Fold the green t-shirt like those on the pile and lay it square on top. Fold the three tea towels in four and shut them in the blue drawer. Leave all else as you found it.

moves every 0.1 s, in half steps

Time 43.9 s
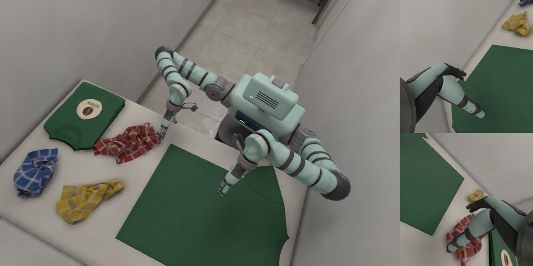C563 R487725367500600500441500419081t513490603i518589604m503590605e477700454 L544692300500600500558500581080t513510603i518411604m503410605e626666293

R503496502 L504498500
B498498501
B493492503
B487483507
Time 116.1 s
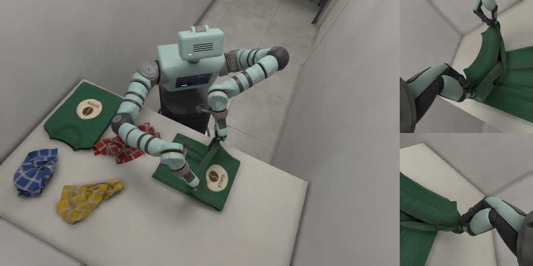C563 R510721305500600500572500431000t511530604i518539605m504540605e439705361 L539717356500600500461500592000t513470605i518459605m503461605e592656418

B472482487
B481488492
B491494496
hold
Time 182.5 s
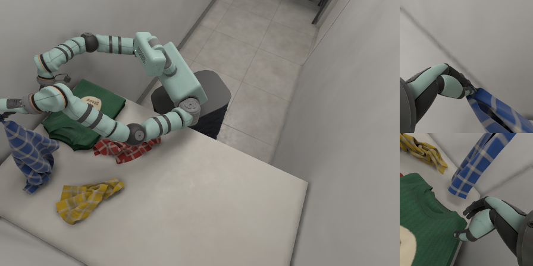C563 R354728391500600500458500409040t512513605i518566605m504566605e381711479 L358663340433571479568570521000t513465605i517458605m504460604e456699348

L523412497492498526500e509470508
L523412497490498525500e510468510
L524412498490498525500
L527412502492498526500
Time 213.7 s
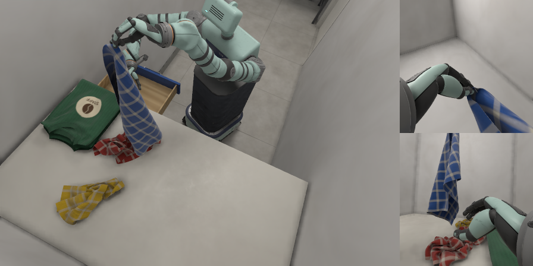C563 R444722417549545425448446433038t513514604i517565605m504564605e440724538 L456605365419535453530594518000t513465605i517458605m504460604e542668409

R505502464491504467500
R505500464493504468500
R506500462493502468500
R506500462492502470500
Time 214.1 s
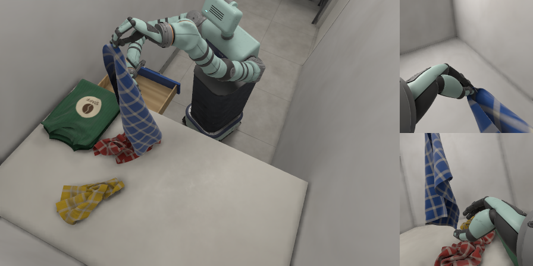C563 R444723408557527422435457437038t513514604i517565605m504564605e442731529 L456605365419535453530594518000t513465605i517458605m504460604e542668409

R505502464492504470500
R505502464493504468500
R507502465493504468500
R508500463493504468500
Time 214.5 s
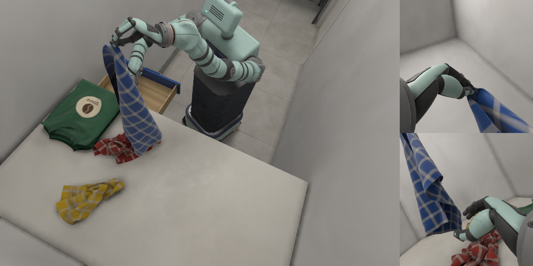C563 R445724400559509420425471441038t513514604i517565605m504564605e445737521 L456605365419535453530594518000t513465605i517458605m504460604e542668409

R508500463493502468500
R507500465492502470500
R505500464493504468500
R505500464493504468500
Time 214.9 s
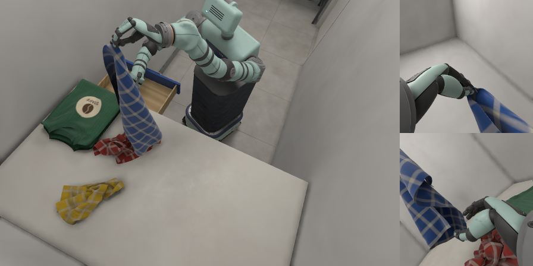C563 R445724391558490419419487443038t513514604i517565605m504564605e451743511 L456605365419535453530594518000t513465605i517458605m504460604e542668409

R508500466494502471500
R508500474495502476500
R505498484497502485500
R504498493
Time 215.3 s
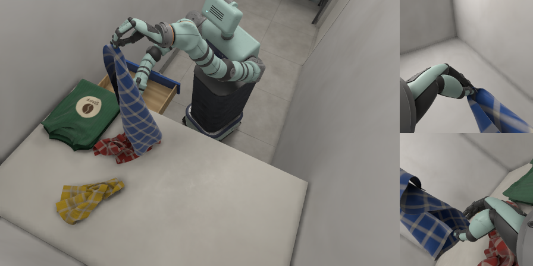C563 R446724385554476419417500444038t513514604i517565605m504564605e457747504 L456605365419535453530594518000t513465605i517458605m504460604e542668409

hold
hold
hold
hold
R502494504498500499500
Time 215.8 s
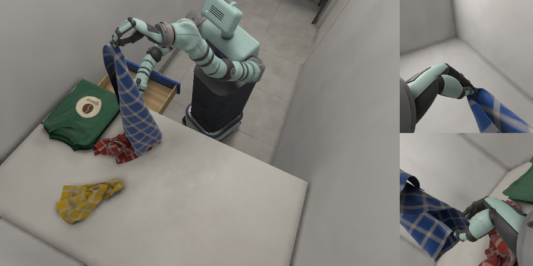C563 R446725384554476419417500445038t513514604i517565605m504564605e457748503 L456605365419535453530594518000t513465605i517458605m504460604e542668409

R505492499
R513488489
R519484479
R524484470
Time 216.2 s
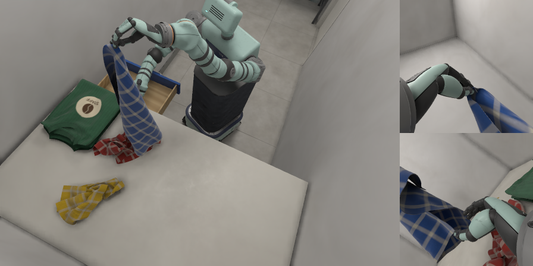C563 R448723381554475419417500445038t513514604i517565605m504564605e459747500 L456605365419535453530594518000t513465605i517458605m504460604e542668409

R526484467
R524482466
R524482466
R526482467
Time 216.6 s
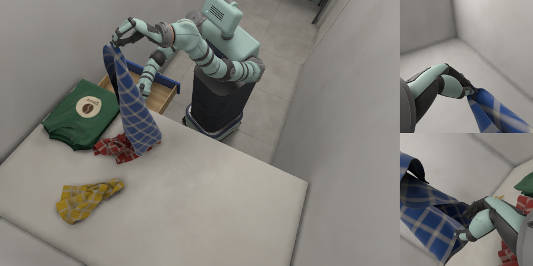C563 R452720373554475419417500444038t513514604i517565605m504564605e464744492 L456605365419535453530594518000t513465605i517458605m504460604e542668409

R523484472
R515488481
R512490491
R507492500
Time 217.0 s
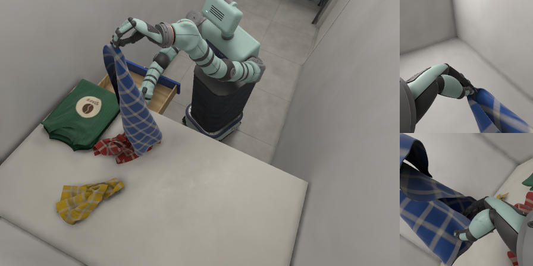C563 R456719367554475419417500444038t513514604i517565605m504564605e469743486 L456605365419535453530594518000t513465605i517458605m504460604e542668409

hold
hold
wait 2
R502494508
R501492510
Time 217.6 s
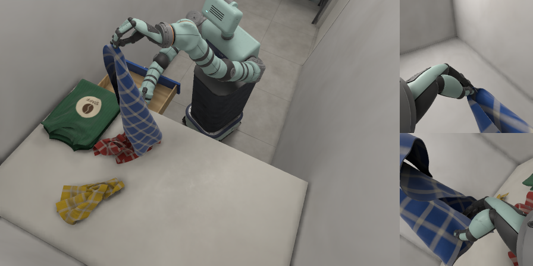C563 R456719367554475419417500445038t513514604i517565605m504564605e468742486 L456605365419535453530594518000t513465605i517458605m504460604e542668409

hold
hold
R504496509t500501500
R502500513t500504500i500496500m500496500
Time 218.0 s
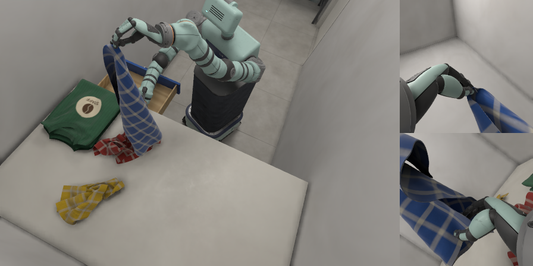C563 R456719368554475419417500445038t513514604i517565605m504564605e467742487 L456605365419535453530594518000t513465605i517458605m504460604e542668409

R500502512
R501502510t500504500i500496500m500496500
R502498508t500503500i500496500m500496500
Rt500503500i500496500m500496500
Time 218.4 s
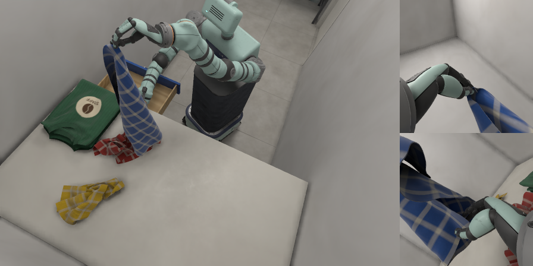C563 R455720369554475419417500445029t513519604i517560605m504560605e467744488 L456605365419535453530594518000t513465605i517458605m504460604e542668409

Rt500503500i500496500m500496500
Rt500503500i500496500m500496500
Rt500503500i500496500m500496500
Rt500503500i500496500m500496500
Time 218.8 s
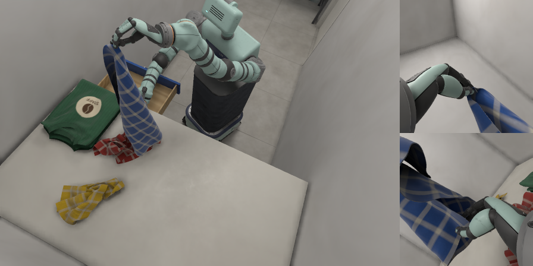C563 R455720369554475419417500445021t513522604i517555605m504555605e467744488 L456605365419535453530594518000t513465605i517458605m504460604e542668409

Rt500504500i500496500m500496500
Ri500496500m500496500
Rt500504500i500496500m500496500
Rt500504500i500496500m500496500
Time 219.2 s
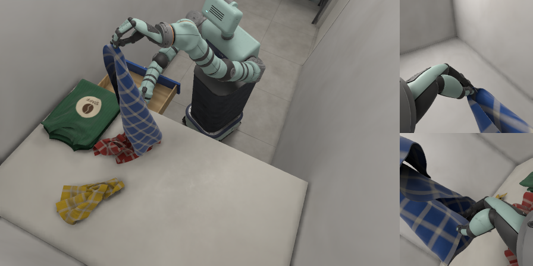C563 R455720369554475419417500445012t513526604i517550605m504550605e467744488 L456605365419535453530594518000t513465605i517458605m504460604e542668409

Rt499504500i500496500m500496500
Rt499504500i500495500m500496500
Rt500504500i500495500m500496500
Rt500504500i500495500m500496500
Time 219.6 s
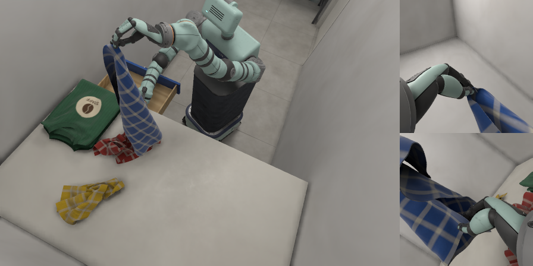C563 R455720369554475419417500445002t513530604i517545605m504545605e467744488 L456605365419535453530594518000t513465605i517458605m504460604e542668409

Rt500504500m500497500
Rt500504500i500494499m500495500
Rt500505500
Rt500507500m500496500
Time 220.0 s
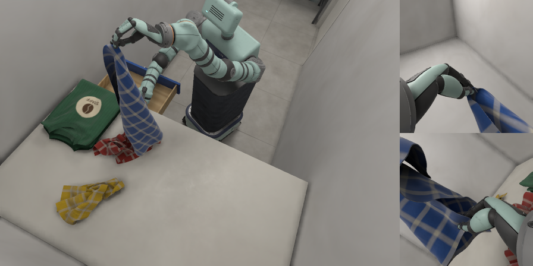C563 R455720369554475419417500445000t512531605i518542605m504541606e467744488 L456605365419535453530594518000t513465605i517458605m504460604e542668409

Rt501513496i499492497m500497498
Rt504528487i498483491m501491495
Rt506540476i496475484m501486491
Rt507540475i496474484m502486492
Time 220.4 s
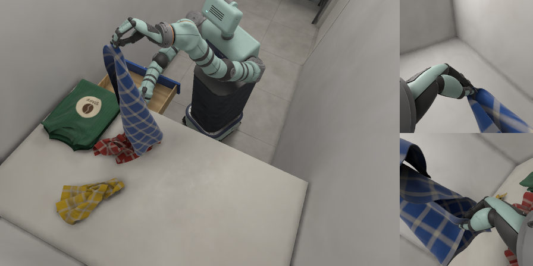C563 R455720369554475419417500445000t512535605i518540605m503538605e467744488 L456605365419535453530594518000t513465605i517458605m504460604e542668409

Rt507538476
hold
hold
hold
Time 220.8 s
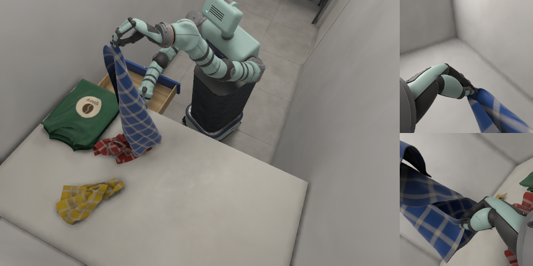C563 R455720369554475419417500445000t512535605i518539604m504537605e467744488 L456605365419535453530594518000t513465605i517458605m504460604e542668409

hold
hold
hold
hold
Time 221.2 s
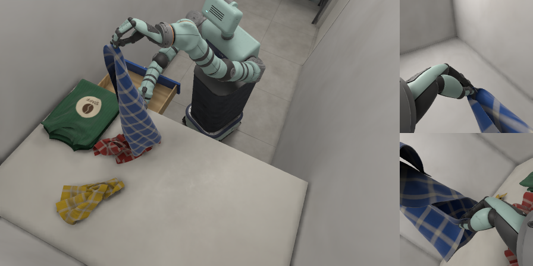C563 R455720369554475419417500445000t512535605i518539604m504537605e467744488 L456605365419535453530594518000t513465605i517458605m504460604e542668409

hold
hold
hold
hold
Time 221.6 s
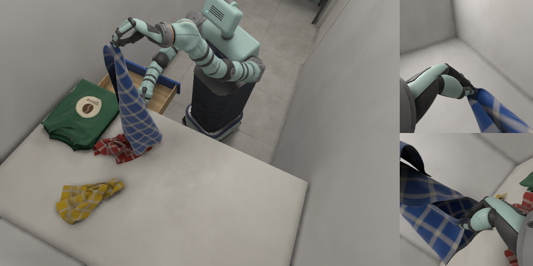C563 R455720369554475419417500445000t512535605i518539604m504537605e467744488 L456605365419535453530594518000t513465605i517458605m504460604e542668409

hold
hold
hold
hold
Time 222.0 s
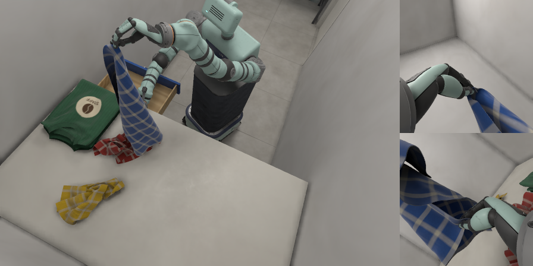C563 R455720369554475419417500445000t512535605i518539604m504537605e467744488 L456605365419535453530594518000t513465605i517458605m504460604e542668409

hold
hold
hold
hold
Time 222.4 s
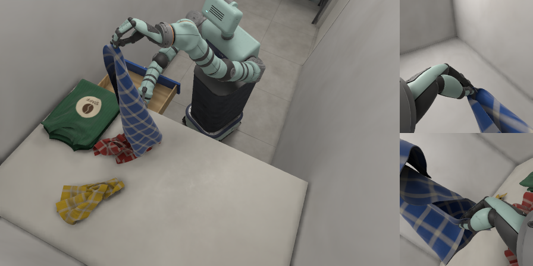C563 R455720369554475419417500445000t512535605i518539604m504537605e467744488 L456605365419535453530594518000t513465605i517458605m504460604e542668409

hold
hold
hold
hold
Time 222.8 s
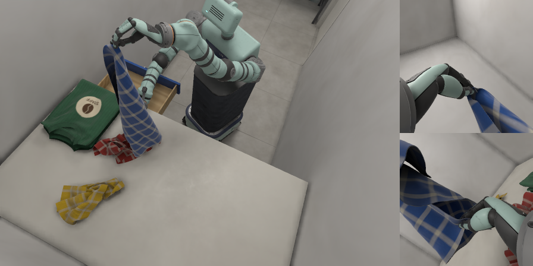C563 R455720369554475419417500445000t512535605i518539604m504537605e467744488 L456605365419535453530594518000t513465605i517458605m504460604e542668409

hold
hold
hold
hold
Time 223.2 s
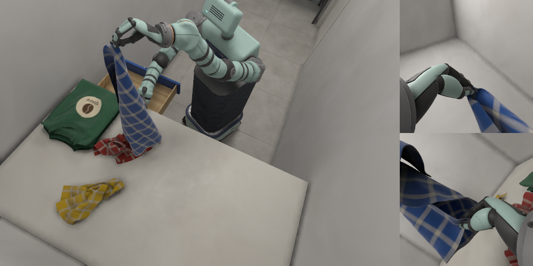C563 R455720369554475419417500445000t512535605i518539604m504537605e467744488 L456605365419535453530594518000t513465605i517458605m504460604e542668409

hold
hold
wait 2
R496484523501492503500 L515500502502502497500
R488472544503484506500e460486533 L529502498504502493500
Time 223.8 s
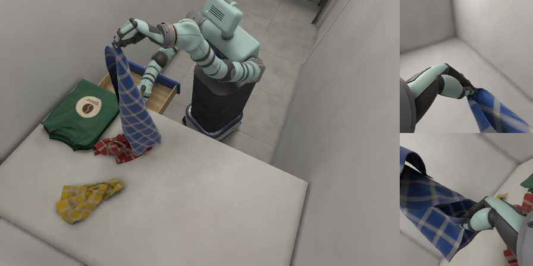C563 R454719372557477421419499441000t512535605i518539605m504537605e466743489 L458606365419537454532593519000t513465605i517458605m504460604e542668408

R482464559505476507500 L540502495506504490500
R480458567504470509500 L545504494510506487500
R482458568504468509500 L547508495510504487500
R484458564504468509500 L545510494510504487500
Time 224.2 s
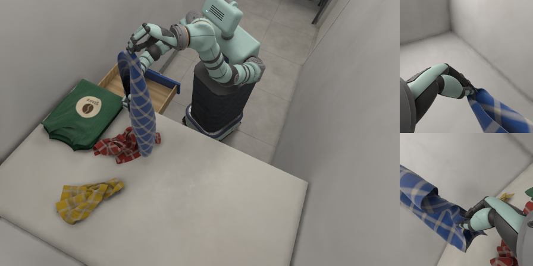C563 R450711385574484435433497425000t512535605i518539605m504537605e456740498 L467608363422547459540588523000t513465605i517458605m504460604e546669404

R488460557506470513500 L545512494504504489500
R493460552509472517500 L545512494499502490500
R496460546511474518500 L544514495495500493500
R497464542512476519500 L542516499491500495500
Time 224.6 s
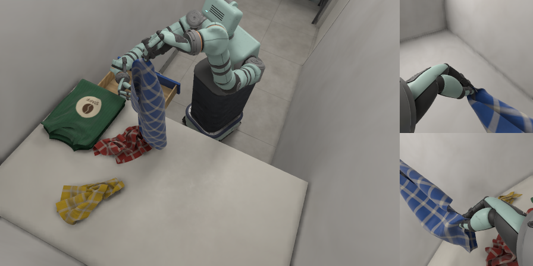C563 R449704396587497450450496413000t512535605i518539605m504537605e451732503 L476612361424551459546586521000t513465605i517458605m504460604e548674398

R499466538514476520500 L539520500489500496500
R500464537515478522500 L539522500489500496500
R502464536515478522500e500446484 L541524501489500496500
R502466536515478522500e508450474 L541524501489500496500
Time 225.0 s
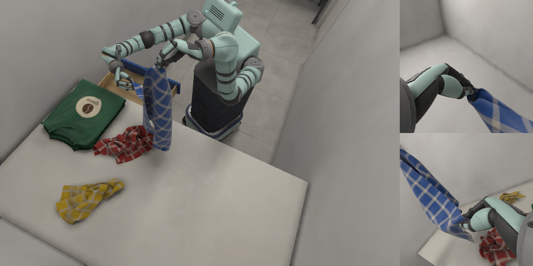C563 R449697405593516466466500406000t512535605i518539605m504537605e448720502 L485617360426549454549586514000t513465605i517458605m504460604e551683391

R505468535513478521500e512448472 L541526501489498496500
R507466536513478521500e514442471 L541528501489498496500
R508464539515482522500e512446479 L541528501492500493500
R509464540516488525500 L543528502499502490500
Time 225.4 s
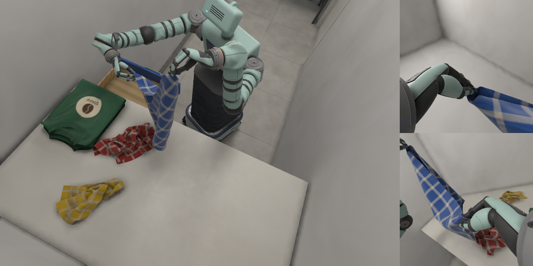C563 R449691413592534482479506402000t512535605i518539605m504537604e450710499 L494624360428549450552585508000t513465604i517458605m504460604e556691385

R512462544512496528500 L544528504505502487500
R514458547510502531500 L545530505510500483500
R513458549512504532500 L547532506514500480500
R514456547510504531500 L550534506515500481500
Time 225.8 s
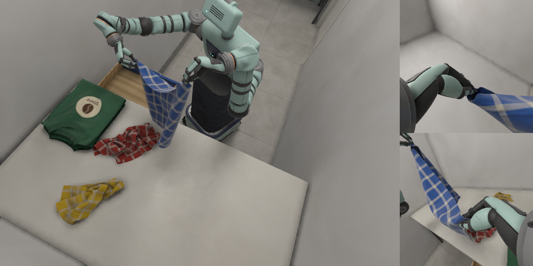C563 R452683422581556485476509403000t512535605i518539605m504537604e447702505 L504632360435561455562577514000t513464604i517458605m504460604e562693381

R515460546510504531500 L550536506515500481500i498522486
R516462544510504531500 L547538506515502481500
R516462544510504531500 L544538507515502481500
R519464543510506531500 L544534507515502481500
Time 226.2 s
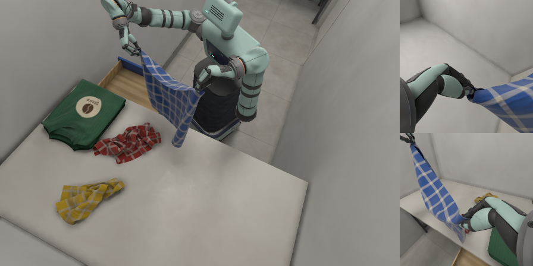C563 R454676432565575487470510405000t512535605i518539605m504537604e446693511 L514642361444574463572566522000t513464604i518457605m504459604e570695378

R521468540504510530500 L542532508517502482500
R522472538499514530500 L539532509520504486500
R519474539496516528500 L537532508521506487500
R517476538494516527500 L537530508522506485500
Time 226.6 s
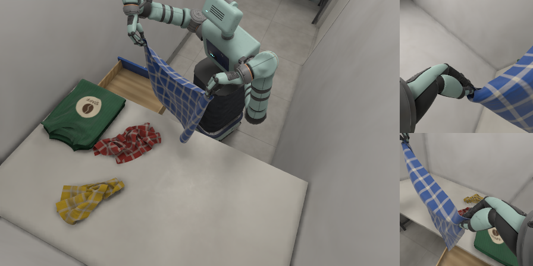C563 R458671439545587480458501409000t512535605i518539605m504537604e445687520 L523650363451584477579554528000t513464604i518457605m504459604e580695376

R518476536496516528500 L536530509524506486500
R519478534496518528500 L534530508524506486500
R519478534496518528500 L534532508522508485500
R519480534496516528500 L533530510522506485500
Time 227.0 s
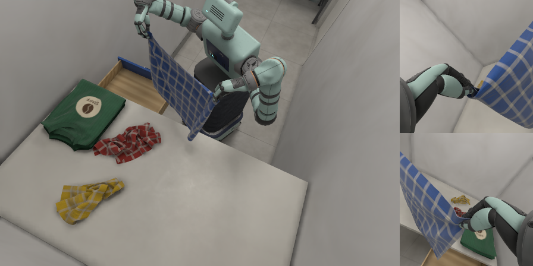C563 R461667446523593472447487416000t512535605i518539605m504537604e446682528 L531658365460592494586540532000t513463604i518457605m504459605e591696375

R518482533496516528500 L531530511524506486500
R516484532495516525500 L528528512521506487500e525506501
R511490525495512520500 L520520509515504490500e518506501
R509492517497508512500 L513512505511502493500e513502501
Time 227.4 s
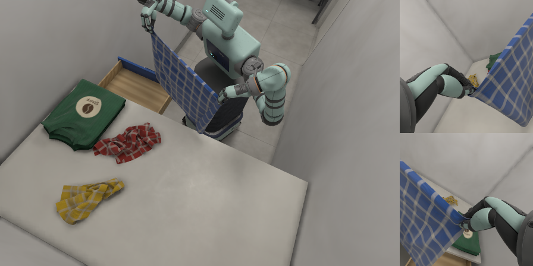C563 R464664451503594467442475423000t512535605i518539605m504537604e447677534 L536664367468594509590528534000t514463604i518456605m504459604e599696375

R503494511499504506500 L507504504
R499498506501502503500
R498498503
hold
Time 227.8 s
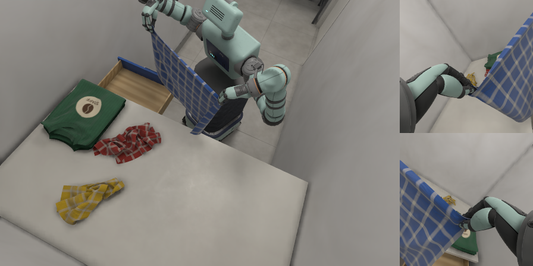C563 R464664452501594467441474424000t512535605i518539605m504537604e448676534 L537665367469594511590526535000t515463604i518456605m504460604e600696376

hold
hold
hold
hold
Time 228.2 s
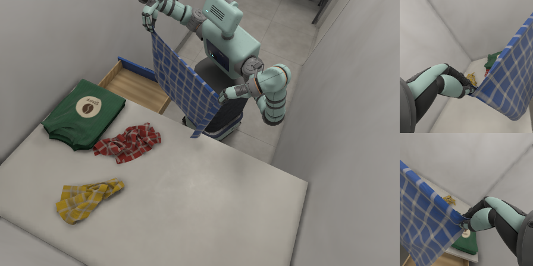C563 R464664452501594467441474424000t512535605i518539605m504537604e448676534 L537665367469594511590526535000t515463604i518456605m504460604e600696376

hold
hold
hold
hold
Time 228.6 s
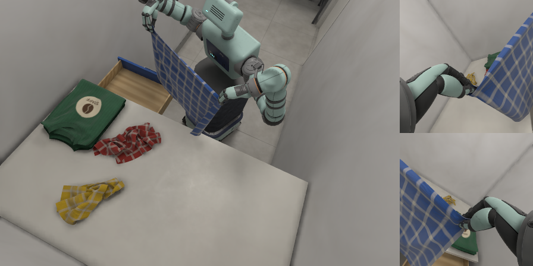C563 R464664452501594467441474424000t512535605i518539605m504537604e448676534 L537665367469594511590526535000t515462604i518456605m504461603e600696376

hold
hold
hold
hold
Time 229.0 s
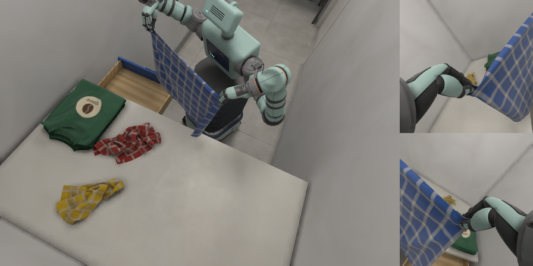C563 R464664452501594467441474424000t512535605i518539605m504537604e448676534 L537665367469594511590526535000t516462604i518455605m504462603e600696376

Lt503466478
hold
hold
Lm500507496
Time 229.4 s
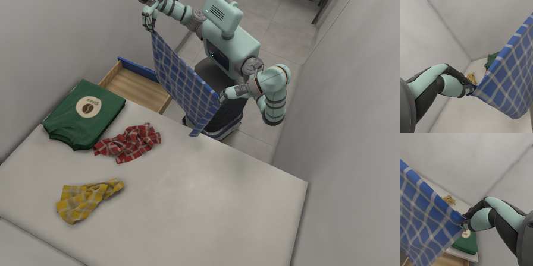C563 R464664452501594467441474424000t512535605i518539605m504537604e448676534 L537665367469594511590526535000t516461604i518455606m504463602e600696376

hold
hold
hold
hold
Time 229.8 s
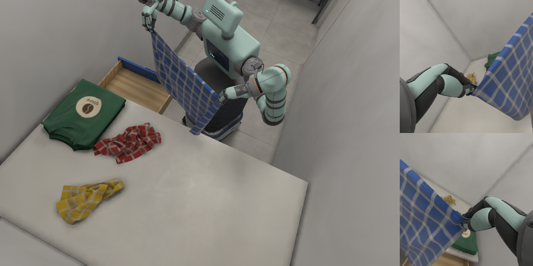C563 R464664452501594467441474424000t512535605i518539605m504537604e448676534 L537665367469594510590526535000t516461604i518454606m504463603e600696376

hold
hold
L502496501500502500500
hold
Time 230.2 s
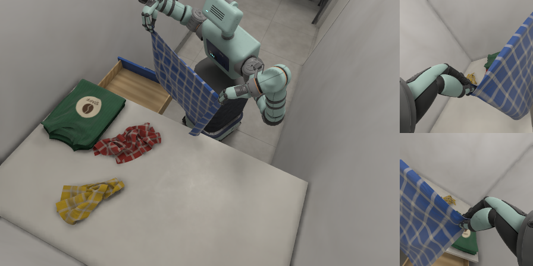C563 R464664452501594467441474423000t512535605i518539605m504537604e448676534 L537665367469594511590526534000t516461604i518454606m504463603e600696376

hold
hold
hold
hold
